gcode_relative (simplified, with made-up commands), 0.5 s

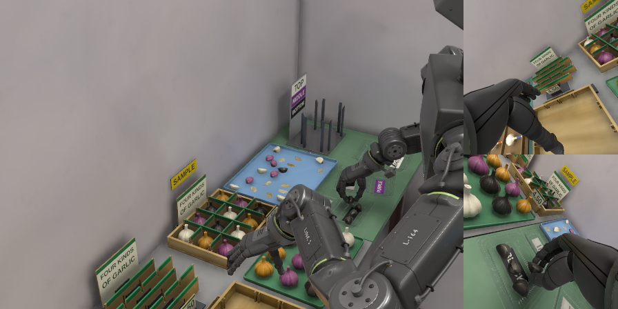R 259 -328 43, 1 0 -100, 100 9 1, 15, tips 13 24 105, 21 50 106, 5 52 105, -8 34 51, -18 34 46. L 436 181 198, 0 0 -100, -100 0 0, 81, tips 13 10 103, 18 -89 104, 3 -90 105, -11 -90 102, -24 -88 86. Base. Camera 264 1099 1033, 20 -83 -52, -98 -22 -3

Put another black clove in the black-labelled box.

T1 G91 G1 X-0.8 Y2.6 Z-11.7 A-0.1 B-0.1 C-2.6 S21.4
T1 M100 (thumb) -0.5 -8.9 1.1
T1 M100 (index) 0.6 7.3 1.1
T1 M100 (middle) 0.1 6.2 1.1
